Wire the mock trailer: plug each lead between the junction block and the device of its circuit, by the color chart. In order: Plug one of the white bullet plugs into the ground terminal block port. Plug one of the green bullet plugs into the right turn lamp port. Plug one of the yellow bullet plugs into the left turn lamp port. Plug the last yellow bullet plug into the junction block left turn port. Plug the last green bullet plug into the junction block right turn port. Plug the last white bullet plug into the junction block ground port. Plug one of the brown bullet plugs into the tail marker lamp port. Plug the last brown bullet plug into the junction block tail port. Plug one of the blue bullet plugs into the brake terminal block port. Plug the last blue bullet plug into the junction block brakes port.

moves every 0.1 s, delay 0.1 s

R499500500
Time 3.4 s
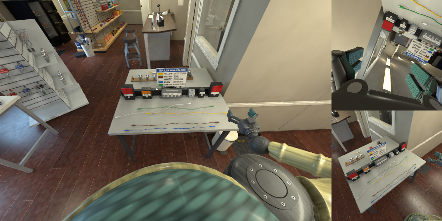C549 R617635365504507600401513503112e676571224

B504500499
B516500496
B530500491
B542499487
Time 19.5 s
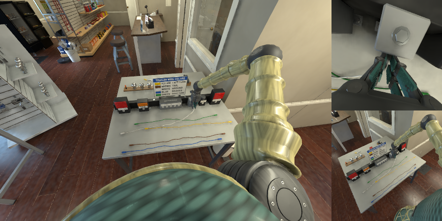C549 R570701444500600498599500513011e607556371

R498498499
R498498498
R499498498
hold
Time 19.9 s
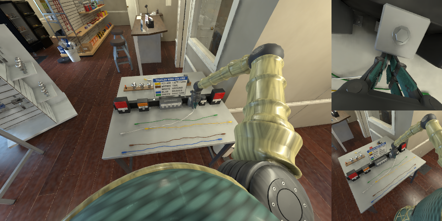C549 R570701443500600500599500512011e607555369

hold
hold
R498498499500499500511
R499498500
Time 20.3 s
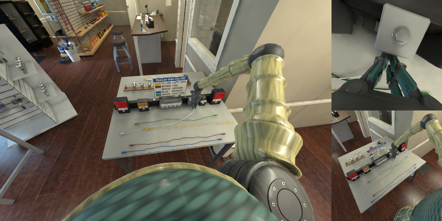C549 R571701443500600500599500513011e608555369

R499499500
hold
hold
hold
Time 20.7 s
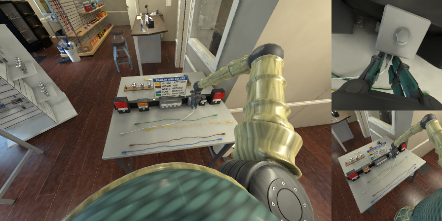C549 R570701443500600500599500513022e607555370

R503489496
R507479493501502500500
R513479491501510500500e516485488
R519486489500518500505e516489488
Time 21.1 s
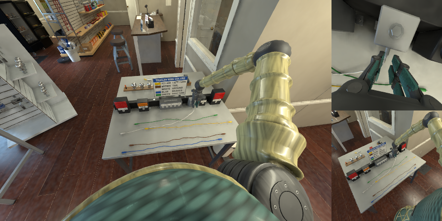C549 R573696441500600501599500510022e610552368

R522492489499522500500e514490489
R523495489499523500509e512491490
R524497489500524500500e511492491
R524497488500524500506
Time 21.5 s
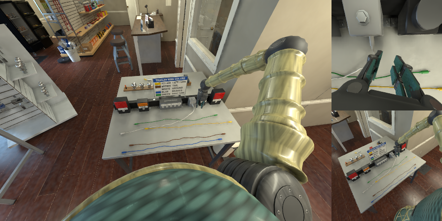C549 R583693437500600500597500476033e617547362

R524496488500524500500
R524497489500524500506
R524498489500524500500e509492491
R525499488500524499506e509493491
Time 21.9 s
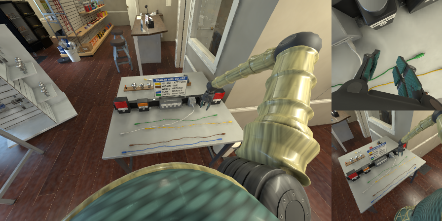C549 R594692432499600501582501442045e621543358

R524500488499524499500
R523501488499524500507
R523503489500524500500
R522505489500523500500
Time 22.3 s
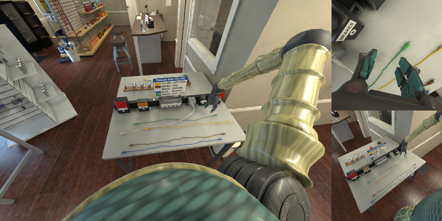C549 R605693427500600500555500416059e624540355

R521508490500522500500e503501498
R518509491500519499500e502502499
R515508492500512499500
R511506494500506500500
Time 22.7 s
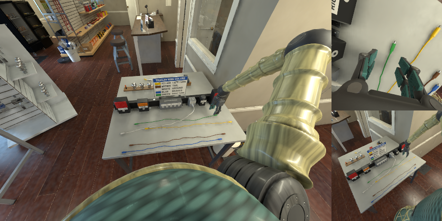C549 R614696423500600500527500404059e626540354

R506504496
hold
hold
hold
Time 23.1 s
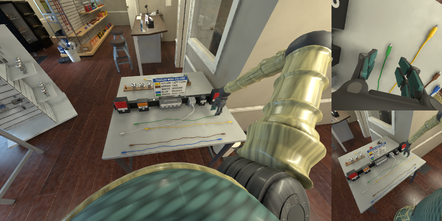C549 R616698421500600500523500403059e626541353

R498498499
hold
R497497499
hold
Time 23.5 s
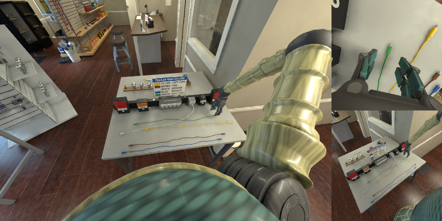C549 R614698421500600500524500403059e625540353

R497498499
hold
hold
R498508499501500498470
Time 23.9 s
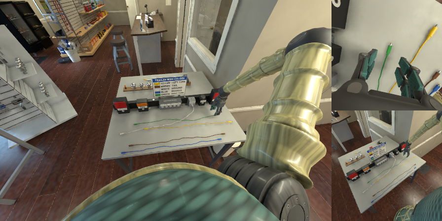C549 R613697421500600500524500403059e623539352

R498517499501501497500
R498522500501501496500
R499523500501501496500
R499518499e495517509
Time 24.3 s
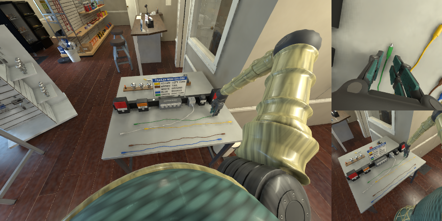C549 R613705421505600501523500403029e618541358

R500513498e503516503
Re505510500
R501502500
hold
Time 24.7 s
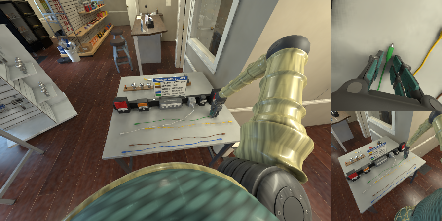C549 R615709421506600501522500402029e617546362

hold
R501501500500500500472
hold
hold
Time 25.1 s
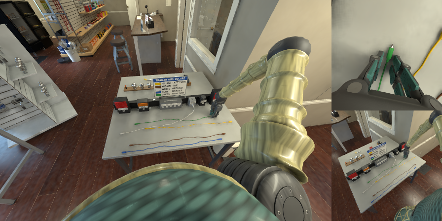C549 R615710422505600501522500402019e619547361

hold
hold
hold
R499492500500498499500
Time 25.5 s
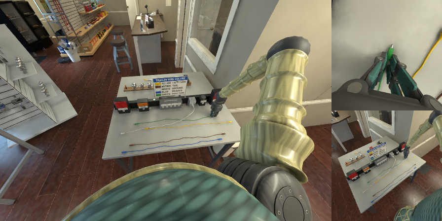C549 R616710422506600501522500402011e618547362

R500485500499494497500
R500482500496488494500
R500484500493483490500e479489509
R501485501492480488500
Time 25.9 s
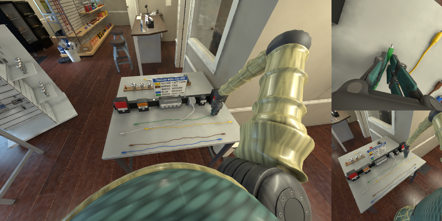C549 R615704422512599499535495406012e614542362

R501486503492478488500
R503487504492478488500
R505489506492478488500
R506491507492478488500e475503512
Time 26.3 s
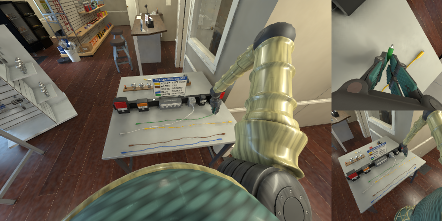C549 R617699423531595494561475424011e601538367

R508494509492479488500e475505512
R509496511493479488500e472505512
R510498511493478488500
R510499510492478488500
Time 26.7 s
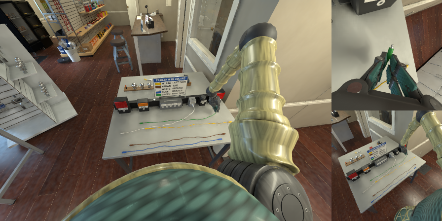C549 R622696428549587496576456452011e591539373

R508498510492478488500
R507498510493478489500e471508510
R507498510493479489500e471509509
R508499509493480489500e470511509
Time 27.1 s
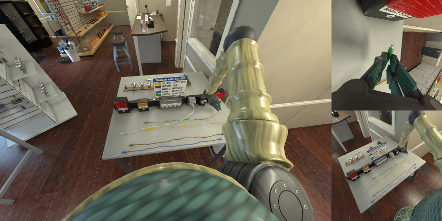C549 R626696433563578505577438485011e577542377

R507500509494482490500e471511508
R507500509496487493500e483509505
R506499508498493496500
R504499504
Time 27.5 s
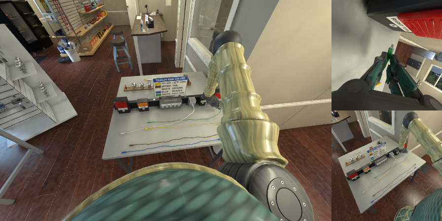C549 R629697437570570515570429508011e567546380

hold
R499499499500500500500
hold
R500500501
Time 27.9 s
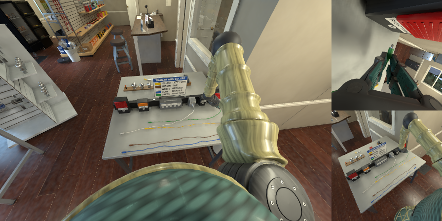C549 R630697437570570515569428509011e566547381

R501507507
R502513513
R502513516
R501509515
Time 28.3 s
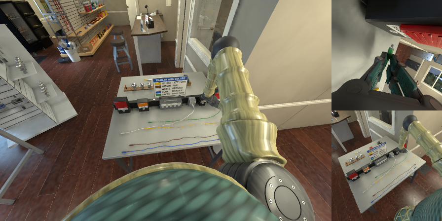C549 R631700442570570515569428509011e567551382

R499504511
R498500508
R497498508
R498499507
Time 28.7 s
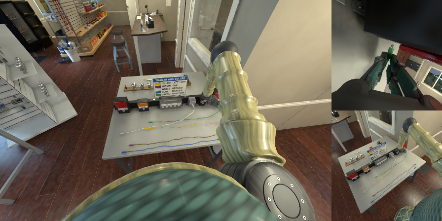C549 R630702447570570515569428509011e568556383

R498499508
R498499509
R497498510
R496498510e502502500
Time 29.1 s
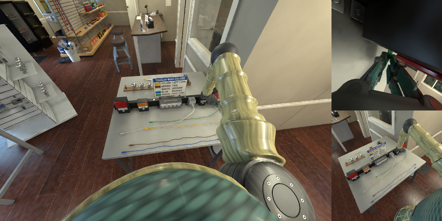C549 R630702450570570514569428509011e569558383

R496498509e501501500
R496498506e499499500
hold
hold
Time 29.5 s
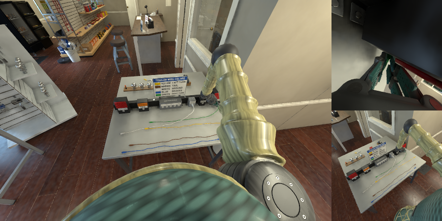C549 R630703451571570514569428509011e570559383

hold
R496498508
R495498510
hold
R496498510
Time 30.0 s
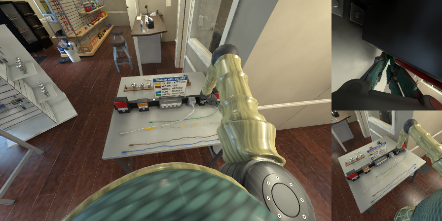C549 R630702451571570513569428509011e570559383

hold
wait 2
R496498504
R498498499
R498498498
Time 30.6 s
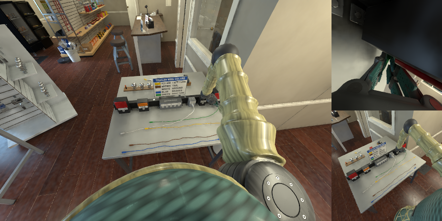C549 R630702450571570514569428509011e570559383

R497498498
hold
hold
hold
R497498499500499500511
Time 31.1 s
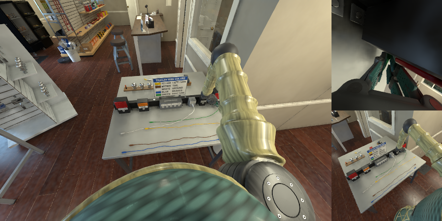C549 R630703450570569515569428508011e569558382

R498499500
hold
hold
hold
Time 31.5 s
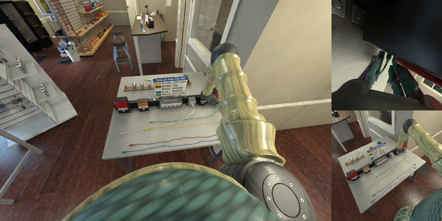C549 R630702450570569515569428509022e569558383

hold
hold
R500499499
R501500500
R501500500
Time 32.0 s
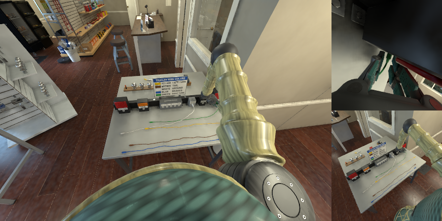C549 R630703450570570515569428509022e569558383

hold
hold
R490490495
R480482489499499500507e491476497
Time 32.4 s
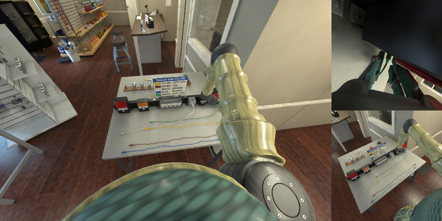C549 R630703450570570515569428509022e569559383

R468478479497494502500e487463494
R461479467494489504519e482457492
R456483459493486505500e478456490
R453490456492485505518e478463490
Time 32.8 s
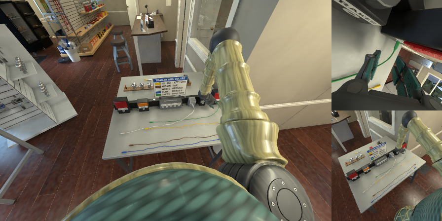C549 R615694440565573520570432522045e563544380

R448496462491485505500e478470491
R443498470491485505504e479476492
R438499476491485506500e479480493
R436499479492485506500e479483493
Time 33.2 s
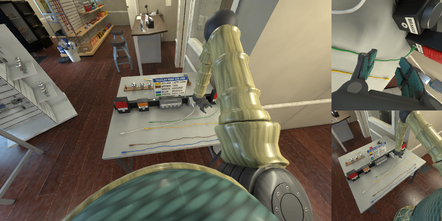C549 R592692424554581524567442546060e553530376

R436499480492485505500e478486494
R436500480491485505500e478488494
R435500482491485506500
R435501482492485506500
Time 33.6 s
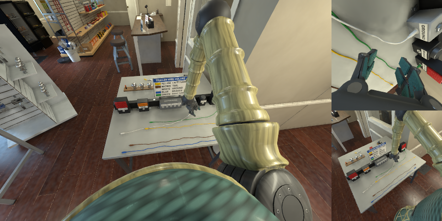C549 R564692416541588525558454567060e543524374

R436500481492485506500
R436500481492484506500e480492493
R435500480491484506500e484494494
R436500481491485506500e487496496
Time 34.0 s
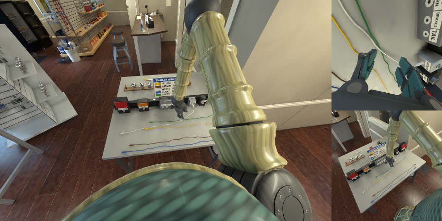C549 R536691407528593522543467584060e532520371

R436500482492485506500e492498498
R436500481492485506500e499501501
R436500481492485506500e504505504
R436500481492485507500e508509506
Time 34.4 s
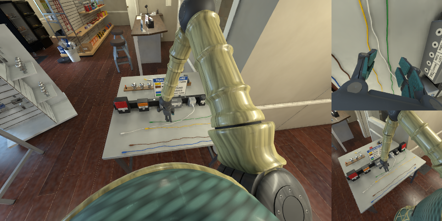C549 R507691399516597516525481595060e527519369

R437501481492484506500e510515509
R437503481492484506500
R441509482492486506500
R449515482492488505500
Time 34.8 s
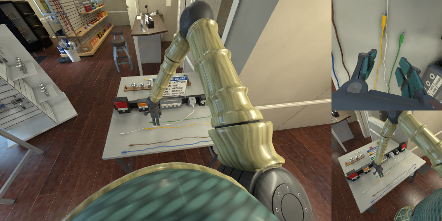C549 R480692390505600506502493600060e528525373

R463515487495491504500e497527510
R477512492498495503500
R490507496
hold
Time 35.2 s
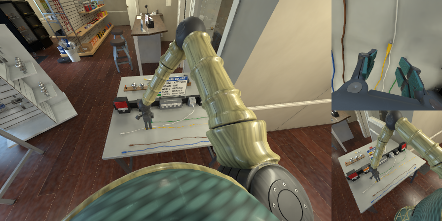C549 R466698385501600500491500600060e526535376

hold
R500500500
hold
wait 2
R500500500
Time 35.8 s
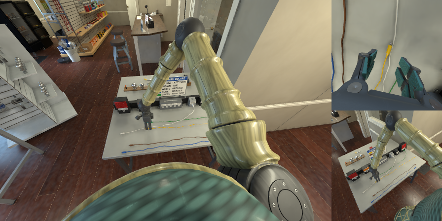C549 R466698385500600500492500600060e525536376

hold
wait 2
R499509499500500500460
R498518499
R499520499500499500500
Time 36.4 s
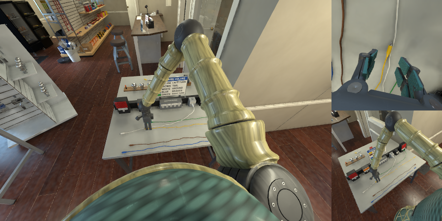C549 R465701385500600500492500600050e524537377

R499517499
R500514499
R500510500e500510503
Re502507502
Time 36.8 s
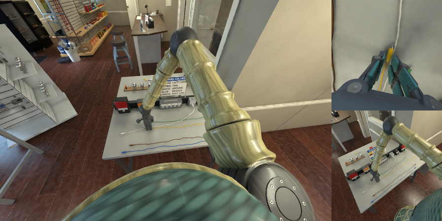C549 R465708385500600500491500600020e520543378

R500501500
hold
hold
R500501499500500500480
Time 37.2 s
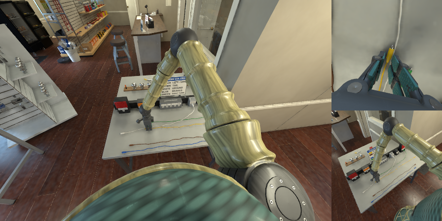C549 R465709385500600501491499600020e521544378

hold
hold
hold
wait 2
R499492500499501501500
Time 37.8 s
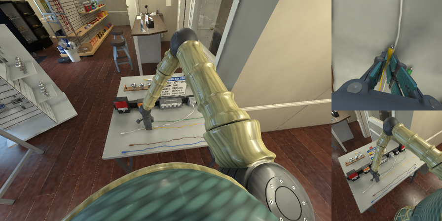C549 R465709385500600501491499600011e520544378

R497483500497504502500
R492478502495510504500
R487479503492516506500
R479484506490519507500
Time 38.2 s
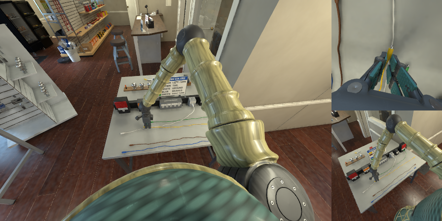C549 R463701385495600496502505600011e527541379

R474491508490520508500
R471496509490521509500
R470498509490521509500e520528508
R470500508490520509500e516529507
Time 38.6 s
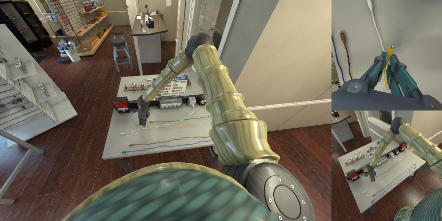C549 R452698389481597484531522593011e539549382

R470501509491521509500e512528506
R470501509491521508500
R470501509490521508500
R470501509490521509500
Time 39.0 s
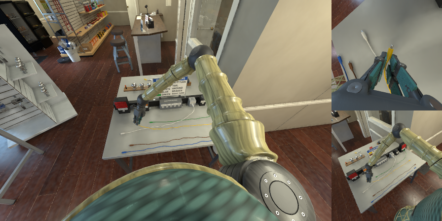C549 R438698393464591479554539575011e544561384

R470500509491521509500
R471500510491521509500
R471501512491521509500
R473503514490521508500
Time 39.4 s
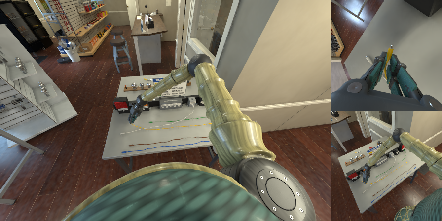C549 R426698398446582480568556548011e545571386

R475503516490521508500
R478503517492520508500
R481504517493517507500
R486504515495511505500
